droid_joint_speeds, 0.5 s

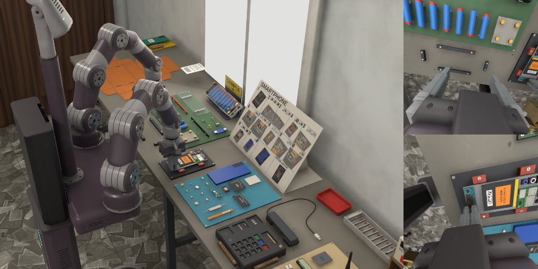R joints -41 25 45 78 1 32 -50, 362 77 29, 0 0 -100, 100 1 0, 6. L joints 25 19 21 100 0 40 -25, 407 349 134, 0 0 -100, 0 -100 0, 94. Torso joints 680. Base. Camera -308 -1447 1354, 38 72 -58, 89 -46 0

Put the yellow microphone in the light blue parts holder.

[-0.01, -0.06, -0.02, 0.03, 0.00, 0.05, 0.01, 1.00, 0.00, 0.00, 0.00, 0.00, 0.00, 0.00, 0.00, 0.00, 0.000, 0.000, 0.000, 0.000]
